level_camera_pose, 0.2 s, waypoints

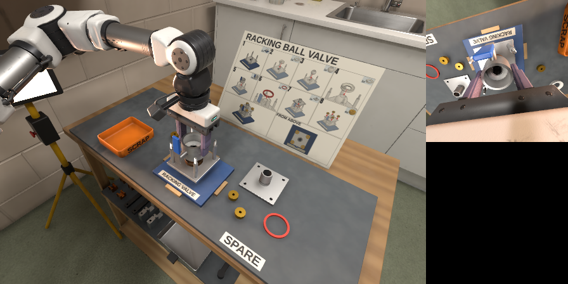R -30 383 397, 0 100 0, -80 0 60, 59. Camera 504, 3 69 73, 100 -5 0
R492596349500600500420500560059

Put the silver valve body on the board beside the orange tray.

R492591349499600500420500560049
